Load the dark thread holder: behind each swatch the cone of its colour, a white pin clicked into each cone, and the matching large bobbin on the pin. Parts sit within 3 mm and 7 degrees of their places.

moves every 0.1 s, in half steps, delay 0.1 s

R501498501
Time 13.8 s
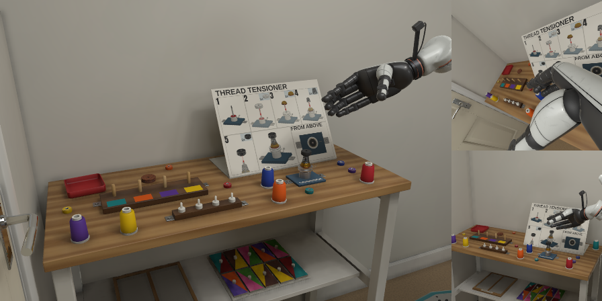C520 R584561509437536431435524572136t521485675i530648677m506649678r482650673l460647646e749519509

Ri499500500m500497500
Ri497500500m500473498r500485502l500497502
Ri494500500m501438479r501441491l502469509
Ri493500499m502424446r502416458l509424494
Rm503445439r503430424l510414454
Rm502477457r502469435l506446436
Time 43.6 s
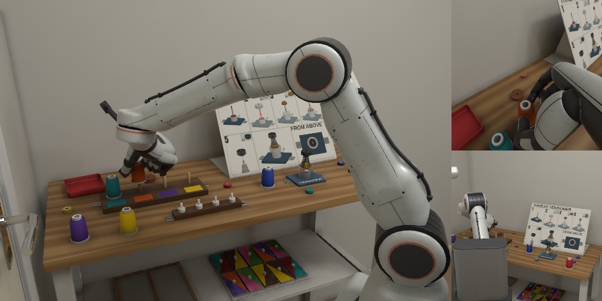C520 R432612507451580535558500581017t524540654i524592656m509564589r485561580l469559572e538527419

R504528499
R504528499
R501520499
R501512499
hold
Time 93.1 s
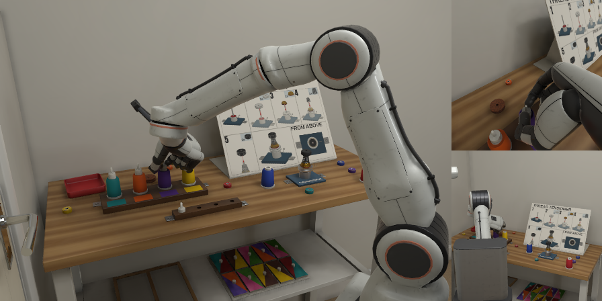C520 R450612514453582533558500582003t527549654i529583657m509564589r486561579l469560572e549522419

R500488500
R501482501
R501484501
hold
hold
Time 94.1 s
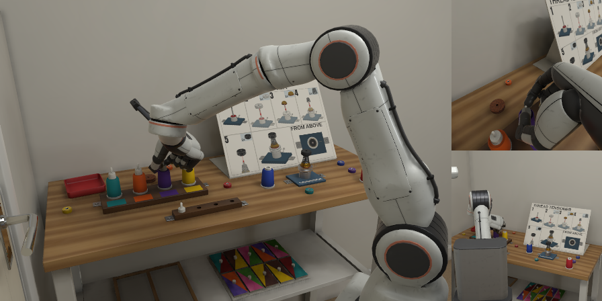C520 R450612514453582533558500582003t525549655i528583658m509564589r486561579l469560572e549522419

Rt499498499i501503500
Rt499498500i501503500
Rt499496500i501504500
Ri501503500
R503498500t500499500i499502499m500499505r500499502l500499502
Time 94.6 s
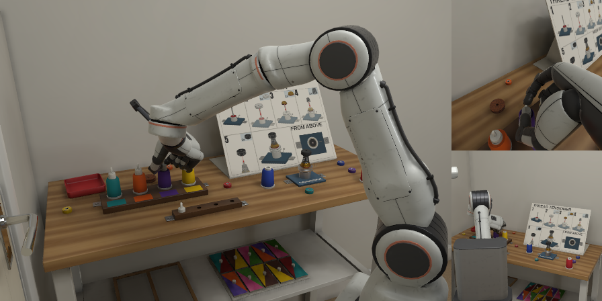C520 R450612514453582533558500582010t523545655i530588658m509564589r486561579l469560572e549522419

Ri497500499m500499508r500497509l501497507
R503496500t501500500i497501499m500499508r500499507l500498505
R501480499i497501499m500500508r500499504l501498507
R503462497i498500499m500499507r500500503l500500504
R509456483500498500500m500499506l501500502
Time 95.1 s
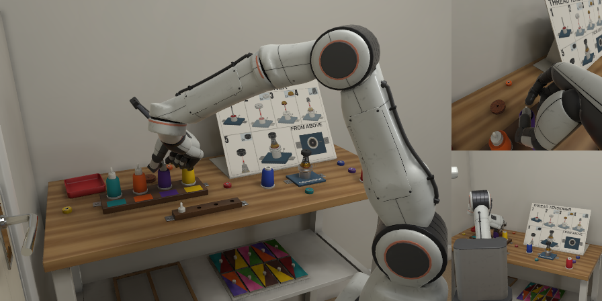C520 R450608514453582533558500582009t524545654i526589657m509563601r486558588l469556581e550521418

R517462468m500500503r500500503l501500502
R529470440500496500500m500500502r500500503
R539482419500494500500r500500503l500500502
R544494409500492500500l500499502
R541504415500492500500r500499502
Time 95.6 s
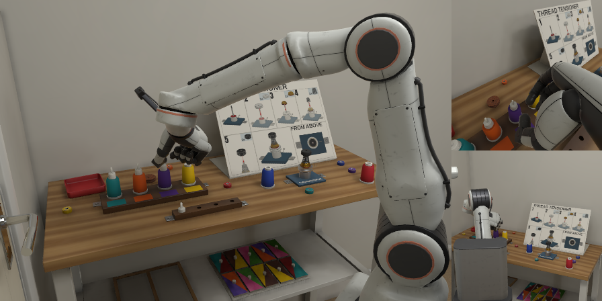C520 R459602495451581531553500585009t524545655i525589656m509562605r486558592l469556584e564516409

R535518423499494499500l501499501
R530530433499494499500
R524544450499494499500
R521556461497494500500
R514566474497494500500
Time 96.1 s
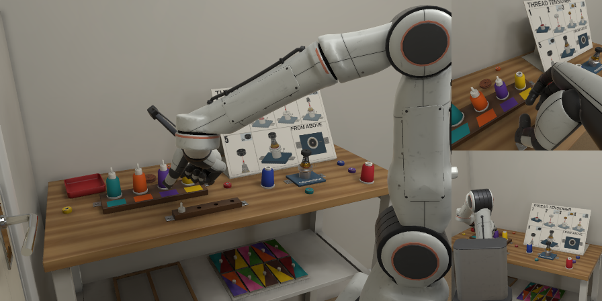C520 R465611480450581529549499587009t524545655i525589656m509562605r486557593l470555585e573514404

R510572482
R506560492499498499500
R503542497
R503520500
hold
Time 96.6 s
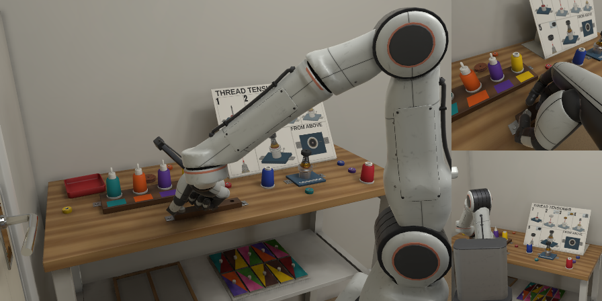C520 R466625478449582527547500588009t524545655i525589656m509562605r486557593l470555585e568515406

hold
hold
R501506501
R501512501
R500514500
R500508500
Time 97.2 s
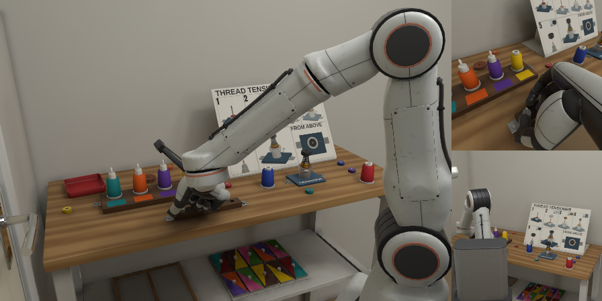C520 R466627478450582527547500588009t524545655i525589656m509562605r486557593l470555585e567515406

hold
R503500500
Rt500503500i500497500
Rt500505500i500495500
hold
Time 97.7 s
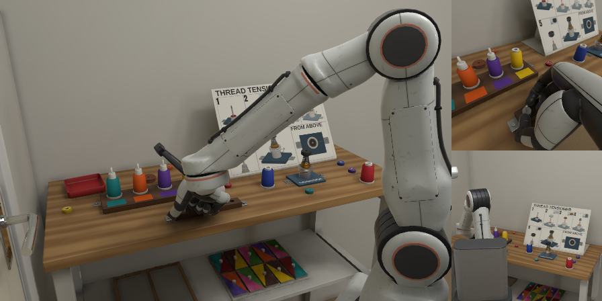C520 R466628478450582527547500588005t524547655i525586657m509562605r486557593l470555585e566515406

Rt500503500i500495500
Rt500498500i500499500
Rt501504497i501494497m500500498r500500498l500500498
Rt501510495i502489494m500500495r500500496l501500496
Rt502515493i503486492r500500496
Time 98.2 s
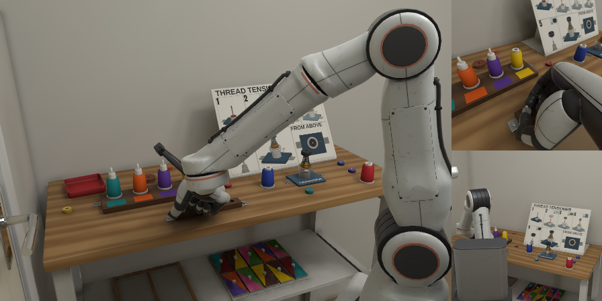C520 R466628478450582527547500588002t524549654i525583656m509562603r486557591l470555583e566515406

R501496501m500500495r500500496l501501496
R501486501t501512495i502489495m500500496r500500496l501501496
R503474500t501508497i501493497m500500496r500500496
R501456501m500500496r499501496l500501497
R501442504500502500500m500500496r499501496l500501497
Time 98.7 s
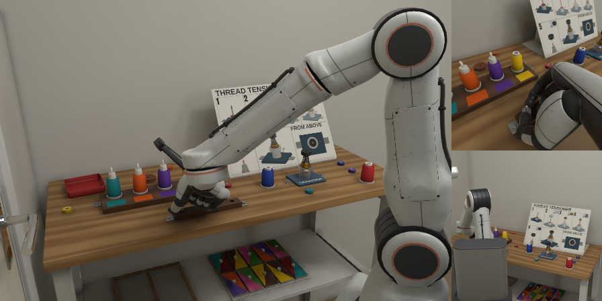C520 R466622478449582527547500588002t524549654i526583656m509562596r486557585l470557577e570515405

R501432513500506500500m500500496r500501496l500501497
R502432523500508500500i501492496m500500496r500501497l500501497
R500436533500508500500t501510496i501491496m500501497r500502497
R503448541500508500500t501511495i502489495m500502498l500501498
R503460552500508500500t501513494i502488494r499502499l500501499
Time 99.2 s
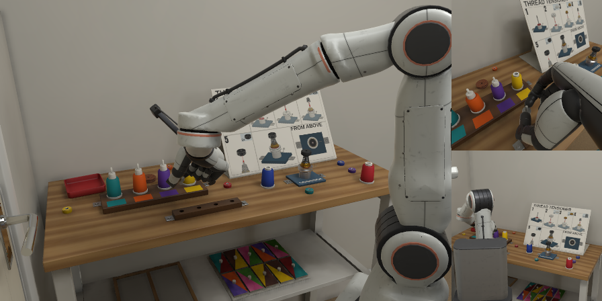C520 R466605485451582530553500585003t524549654i525583657m509563590r486559580l469558573e574514405

R502470564500510500500t501509496i502491496m500501498r499502499l500501499
R502482575501512501500t501507497i501493497r499502499
R503490582501512501500m500500499
R504498589503512500500t501509496i501491495
R504504595503512500500t502510496i502490495m500500501
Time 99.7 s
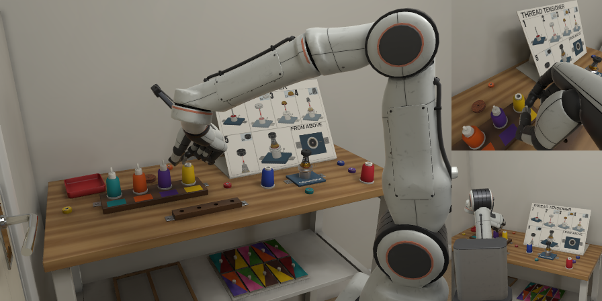C520 R467601507455582534561500579003t524549654i525583657m509564588r485561579l469560572e565516410

R503514582501510501500t502512495i502489494
R504520565501508501500t502513494i503488493
R503524538503504500500t502515493i503486493
R502524514t502514493
R503514500t502515493
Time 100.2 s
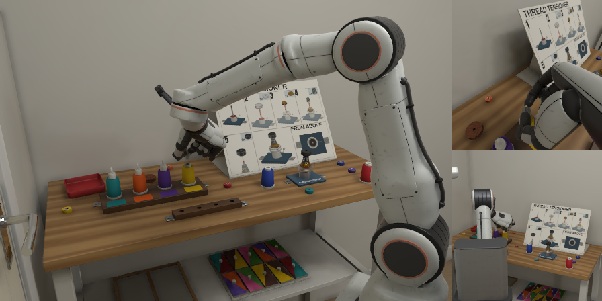C520 R467606522457582537565500576003t525549655i526583657m509564589r485561579l469560572e558519417

Rt501513494i501487493
Rt501509496i501491496m500500499
R501498499t501507497i501493497
hold
hold
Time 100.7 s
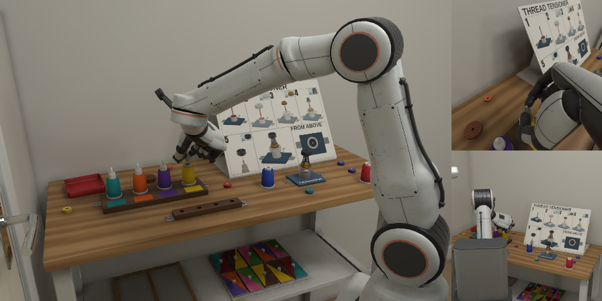C520 R467607521457582537565500576003t525549655i526583657m509564588r485561579l469560572e558519417

R501500499i501494497m500500501
R503502497t501508497i501493497
R503508497i501492496
R503512500t501509496
R501512501
R501508501
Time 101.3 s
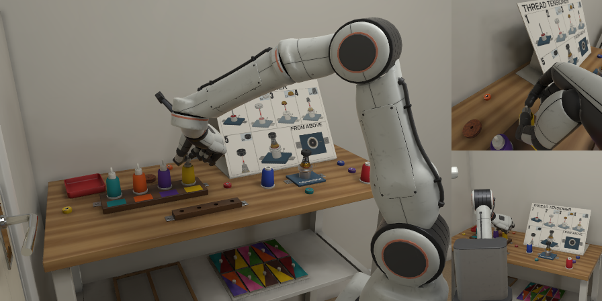C520 R467610521457582537565500576003t525549655i525583657m509564589r485561579l469560572e557519418

R501510499t501510496i502491496
R501512499t501512495i502489495
R501516499t501513494i502487494
R500520500t502515493i503486493
R500524500t502517492i503484492
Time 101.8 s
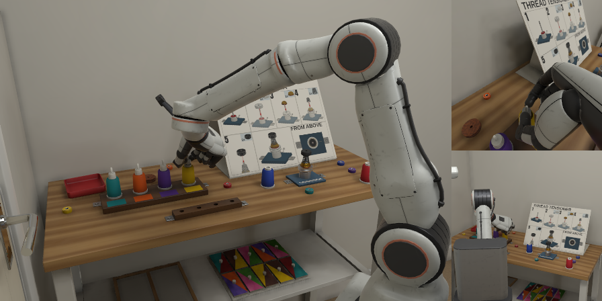C520 R467612521456582538565500576003t525549654i526583657m509564589r485561579l469560572e556519418

R500524500t502519491i503483490
R500518500
R501516499t502518492
R503508500
R503496500
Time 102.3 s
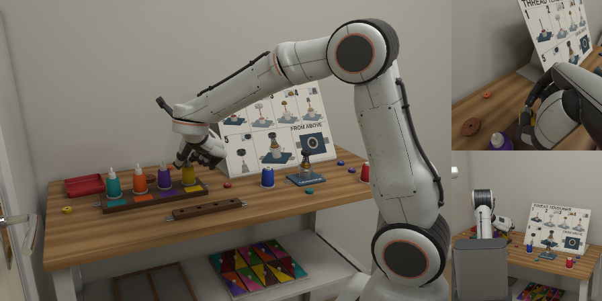C520 R467612521456582537565500576003t525549654i525583657m509564589r485561579l469560572e556519418

R501488499
R501482499t501517492i503484492
R501484499t501512494i502488494m500500499
Rt501508496i502492496r500501499
Rr500500499
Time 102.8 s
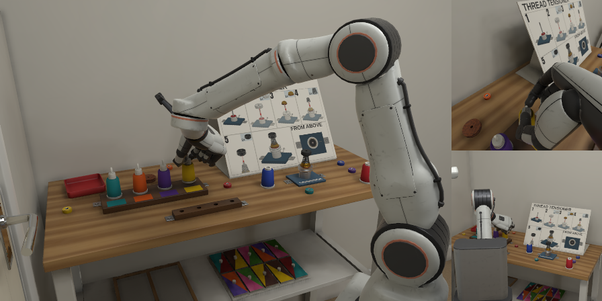C520 R467610521457582537565500576003t525549655i526583657m509564588r485562579l469560572e557519418

hold
hold
hold
hold
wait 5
R503506500
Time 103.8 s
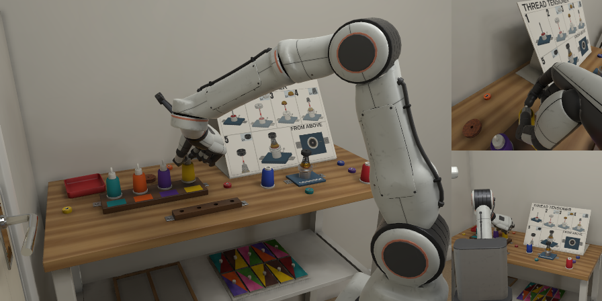C520 R467610521457582537565500576003t525550654i526583657m509564588r486561579l469560572e557519418

R503514500t501506497i501494497
R503512500t500502499i500498499
Rt500499500i500501500
Rt500499500
Rt500498500i500502500
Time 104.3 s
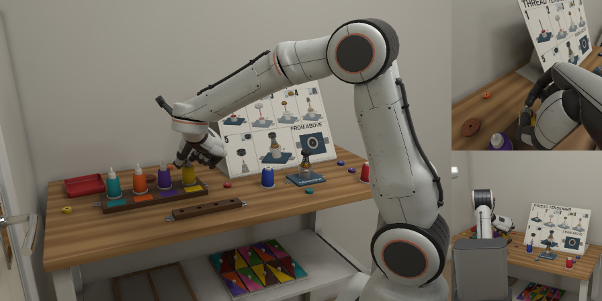C520 R467612521457582537565500576005t525548654i526584657m509564588r486561579l469560572e556519418

Rt500497500i500502500
Rt500497500i500503500
Rt500499500
Rm500499502r500499501l500499501
Ri499501500m500499508r500498506l501498505
R500496500t500498500i499502500m500498512r500495507l502496506
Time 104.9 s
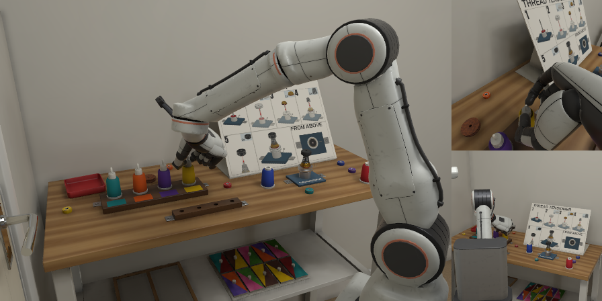C520 R467612521457582537565500576008t525546654i526587657m509563591r486560581l468558573e556519418

R501480499t500495500i499504499m500498511r500498509l501499506
R504466499m499500508r500499505l500499503
R514460498i499503500m499500505r500500503l500500502
R530466497500504500500r500500503l501500502
R558474492500508500500m500500502r500500503l501500502
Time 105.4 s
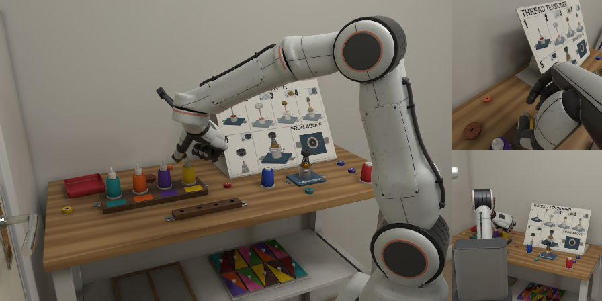C520 R470605521457582538566500575014t525541654i524592656m508562604r486557590l469556580e560518416

R582480489497510500500r500500503l501500502
R597488486497514500500r500500503l500500502
R601492488497518497500l500500503
R602496486497520497500
R602498486497522497500
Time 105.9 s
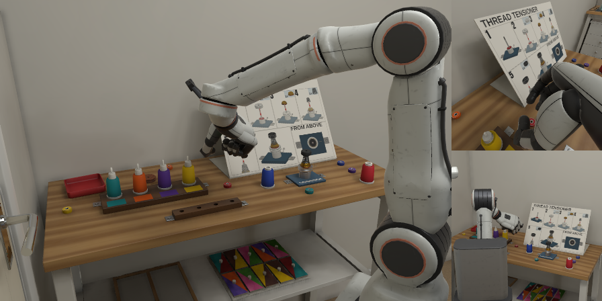C520 R498601517464583542577501564015t525541654i524593657m509562605r486557594l469556584e574514407

R604498485496524496500i500499500l501499501
R601498488496524496500
R601502488496524496500
R601504488494524497500
R602508486494526497500
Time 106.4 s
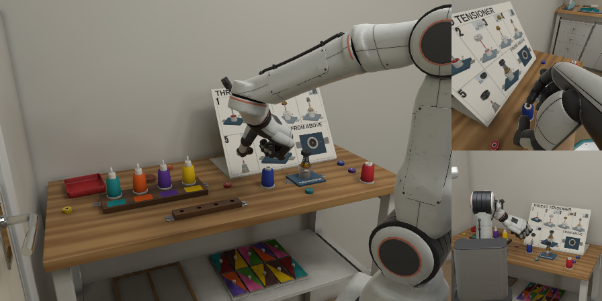C520 R524601515473585546588502548015t525541654i524592657m509562605r486557594l470555585e585514399

R601514488497524497500
R588520489499522496500
R581526490496520496500
R570532492497516497500
R562542494497516497500
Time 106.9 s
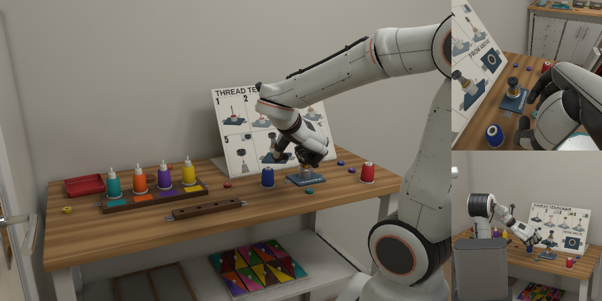C520 R548608512483586547595502531015t525541654i524592657m509562605r486557594l470555585e589515392

R547548494499514496500
R537554496499512496500
R527560497499510499500
R517560498499508499500
R509552497
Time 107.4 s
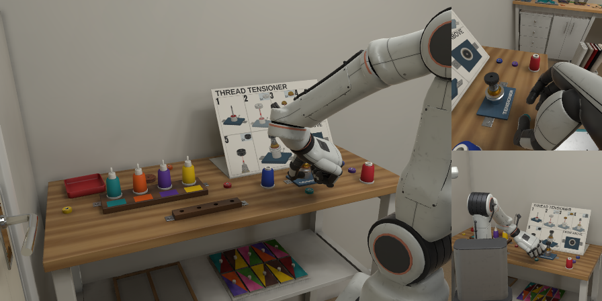C520 R558624511489587548598500521015t525541654i524592657m509562605r486557594l470555585e584514397

R503538500
R500518500
hold
hold
hold
hold
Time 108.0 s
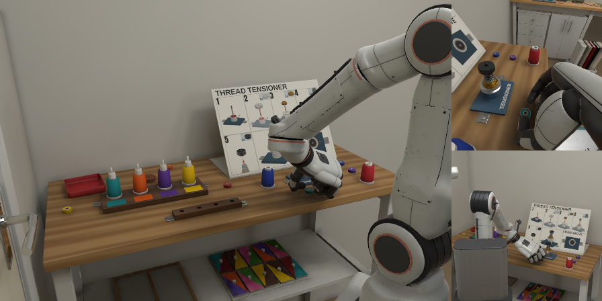C520 R558628511490587547598500521015t525541654i524592657m509562605r486557594l470555585e582514401

hold
R500500500
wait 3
R501510499
R503520500
R503522500
R500516500
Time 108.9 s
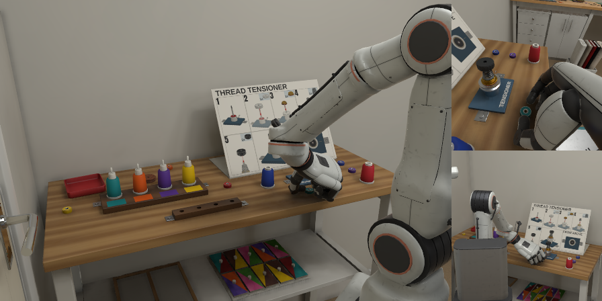C520 R558631511490587547598500521015t525541654i524592657m509562605r486557594l470555585e581514403

hold
hold
Rt499504501i500496501
hold
Ri500496500
Rt500503500i501495500
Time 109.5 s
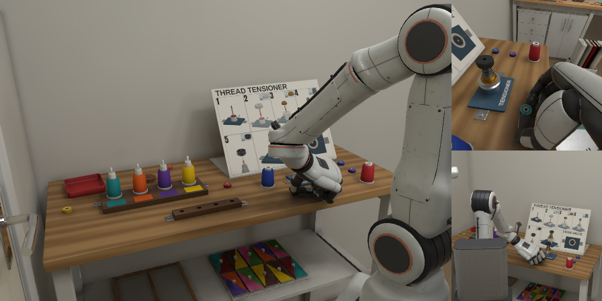C520 R558632511490587548598500521010t525544655i525589656m509562605r486557594l470555585e581514403

hold
Rt500498500i499500500
Rt500505497i500495497m500500498r500500498l500501498
Rt501512495i502489495m500500495r500500496l501500496
Rt501517493i503485493r500500496l501501496
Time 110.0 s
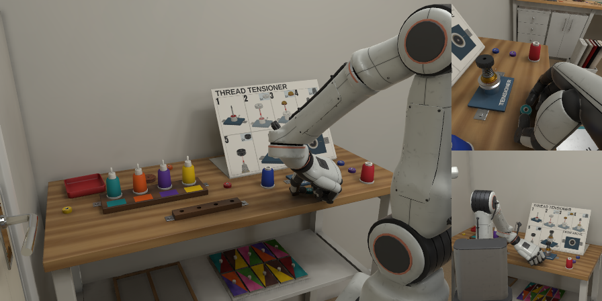C520 R558632511489587547598500521007t525546653i525586655m509562603r486557592l470556583e580514403

R501502499t501515494m500500495r500500496l501501496
R501496499t501517494i502484493m500500496r500500496l501501496
R500484500t501516494m500500496r500500496
R499464501t501514494i502486493m500500496r500501496l500501497
R496444498500498500500t501510496i502490495m500500496r500501496l500501497
